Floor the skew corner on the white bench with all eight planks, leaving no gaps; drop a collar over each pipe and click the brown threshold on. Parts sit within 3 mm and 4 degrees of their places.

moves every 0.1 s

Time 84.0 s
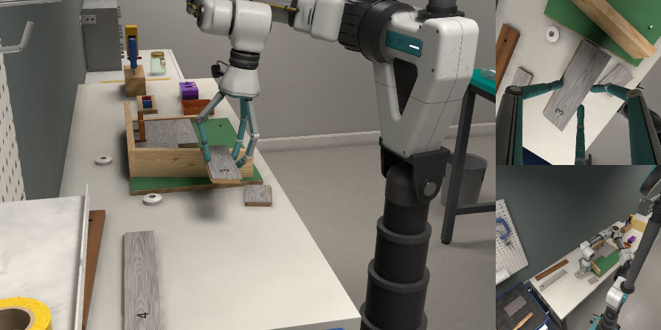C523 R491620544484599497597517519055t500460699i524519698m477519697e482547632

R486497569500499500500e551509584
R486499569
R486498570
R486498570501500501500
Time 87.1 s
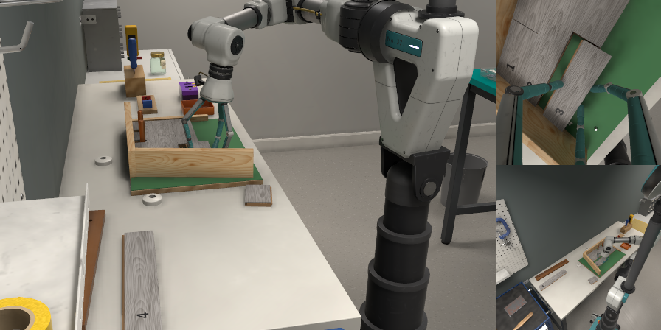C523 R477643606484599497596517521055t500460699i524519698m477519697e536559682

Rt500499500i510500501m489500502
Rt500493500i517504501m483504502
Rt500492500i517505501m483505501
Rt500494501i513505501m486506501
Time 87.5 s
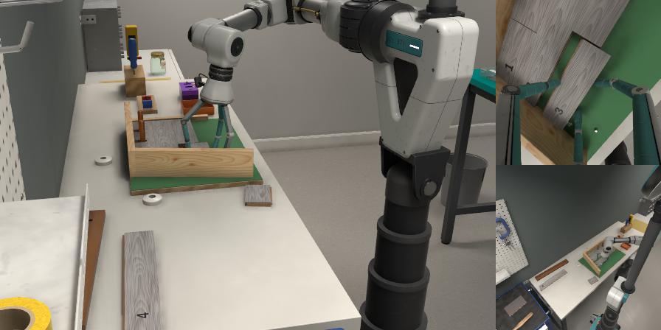C523 R477644606484599497596517521079t500452699i540523699m462522699e536559682

Ri508504501m490505501
Rt500501500i506503501m492504501
R503500500500500502500t500500499i502502500m498502500
R505498500498500508500t500505500i493497500m507497500
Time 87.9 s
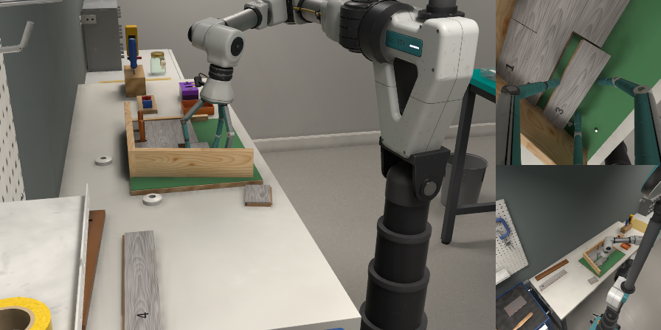C523 R477643606483598497596518521086t500452699i544524699m456524699e536559682

R508495501497500515500t500509499i486493499m514493499
R508495501496500515500t500513499i481490498m520490498
R506495500497500512500t500511499m513493498
R497498498t500495501i507504501m492504501
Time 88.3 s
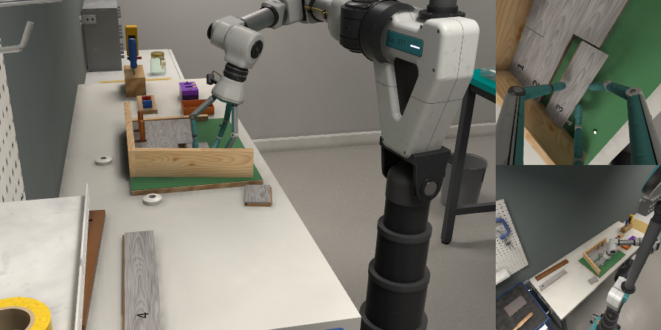C523 R478642607467594493592533520049t500466698i526515698m475515697e547558686

R490499496t500496501i508505502m492505502
R486500495t500493501i509505502m490505502
R485499495t500498500i503501500m497501500
R486499496i502501500m498501500
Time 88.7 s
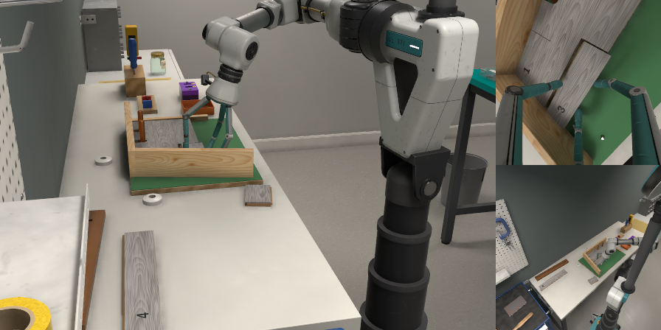C523 R473642605467594493592534520072t500458699i536521700m464521699e544558685

R488499496
R492499497
hold
Rm499498500
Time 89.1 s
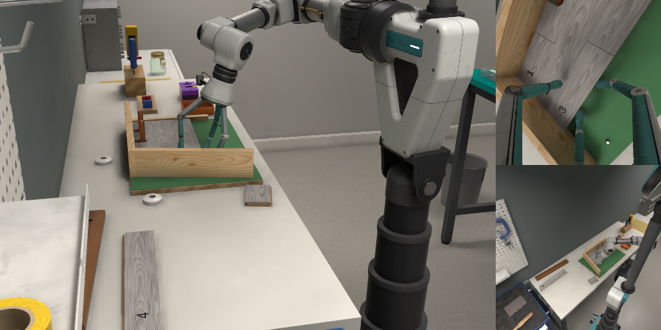C523 R471642605467594493592534520074t500458699i537524700m464524699e541558684

Ri500497500m499497500
Ri500496500m499496500
R501499499
R508497501i500495499m499495500
R516492502500499501500t500499500
R520481498500490500500i500496500
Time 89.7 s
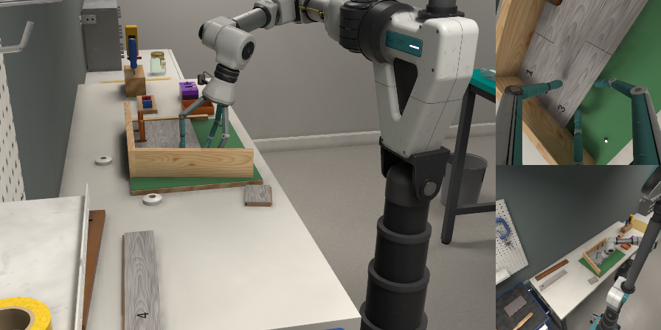C523 R472642605467594493592534520072t500458699i537520699m462520699e543558685

R520470491501479499500t500499500i501501500m500501500
R517464484502468498500i501503500m500502500
R515463478502460498500t500499500i501503500m499503500
R514465476502456498500m499502500
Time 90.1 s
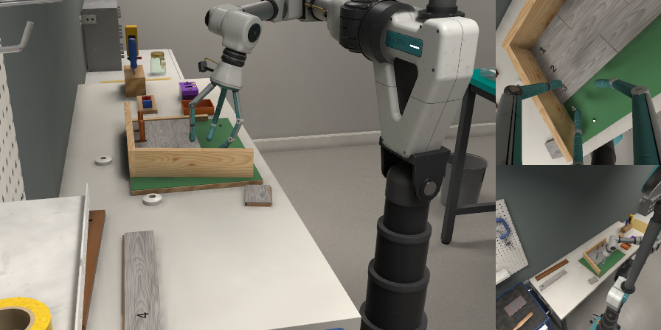C523 R479631601472595484581532548074t500457699i538521699m462521699e547557686

R514468475502454498500t500498500e491501498
R514472474502454498500t500499500e484503496
R514477474502454498500t500499500i501501500m499501500
R514484474502455498500t500499500
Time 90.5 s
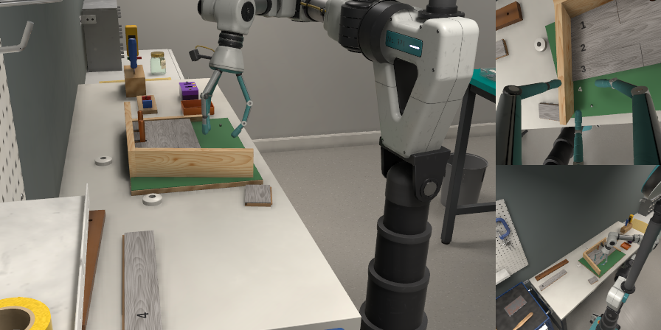C523 R483622593484596476551529581076t500455699i538522699m462522699e541558684

R515490474503455499500i502501500m498501500
R515495473503454500500t500499500
R515498472503454500500t500499500
R516499472503454501500
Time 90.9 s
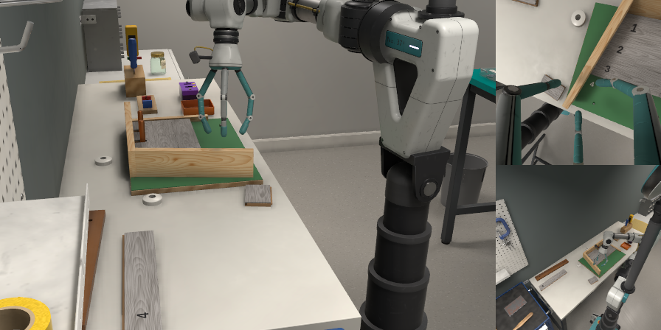C523 R490619583500597475494525597079t500454699i540523699m460523699e529557679

R516499472502454501500t500499500i501501500
R517499472502454502500
R517499471502455502500t500499500m499501500e461497475
R517499471502455503500e460495472
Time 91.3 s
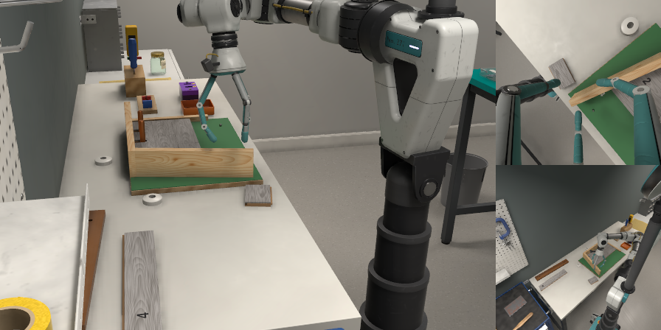C523 R495619574511598481444522580081t500453699i540523699m460523699e514557671

R517498471502455503500t500499500i501501500m499501500
R517499471502454503500
R517501471502455502500t500499500m499500500
R517511472503456502500
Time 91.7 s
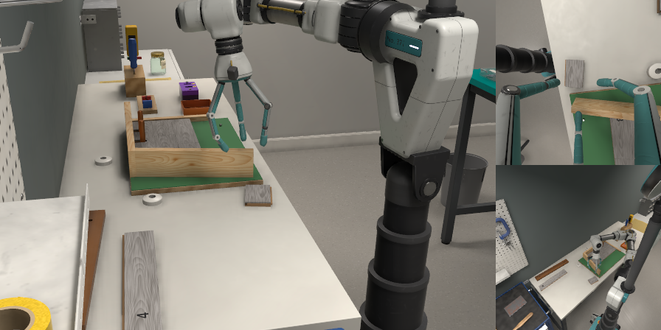C523 R501619564516598491410518540083t500452699i541524699m459524699e499556658

R515522475502460502500e470505463
R512538482501471502500e481511475
R507549491500484501500e493517489
R503547498500494500500e500518499
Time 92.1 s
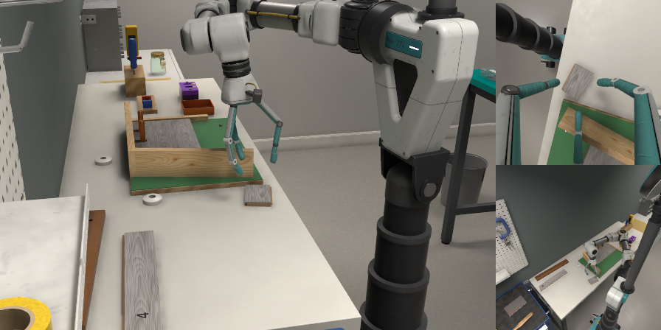C523 R505631558516599500401516503083t500452699i541524699m459524699e490559646

R501535500
R501520500
hold
R502501499500500501500
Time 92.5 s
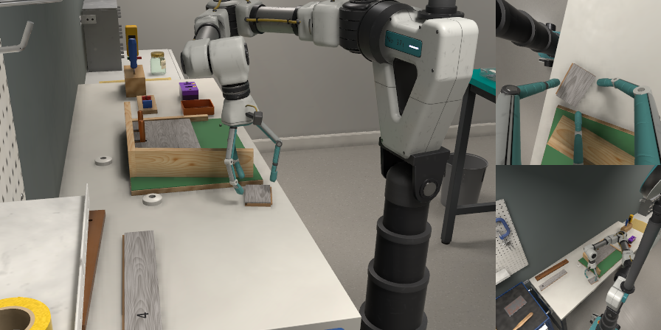C523 R505640558516599500401516502083t500452699i541524699m459524699e490562646

hold
hold
R502508499
R503516500
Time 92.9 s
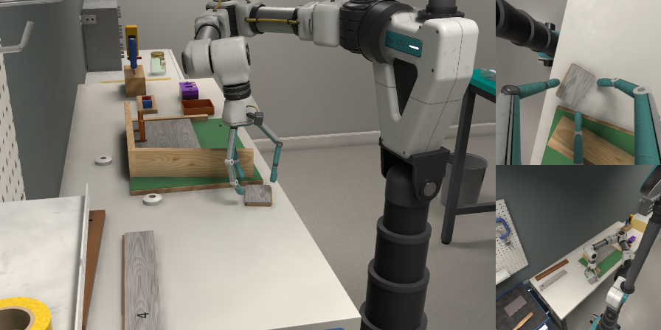C523 R505641558515599500401515502083t500452699i541524699m459524699e490563646

R504521500
R503518500t500503500i498498500m502499500
R501511499t500504500i496497500m505498500
R499505499t500508499i490494499m511494499
